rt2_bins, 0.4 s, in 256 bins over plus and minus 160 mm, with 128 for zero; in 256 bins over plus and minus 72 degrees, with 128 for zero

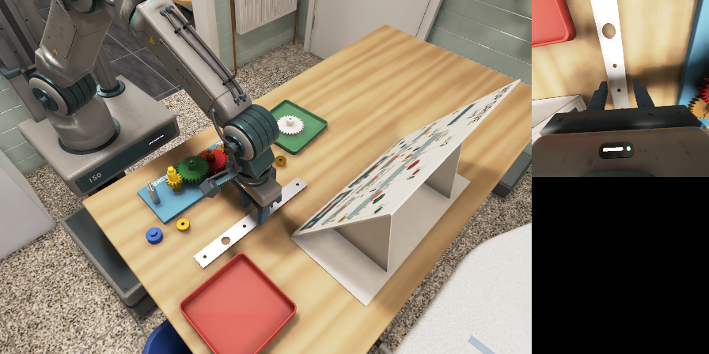R 615 94 29, 1 1 -100, -99 12 0, 44. Base. Camera 885 -177 617, -41 47 -78, 74 68 1

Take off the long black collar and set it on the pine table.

0 84 149 148 128 129 62 152 128 128 128
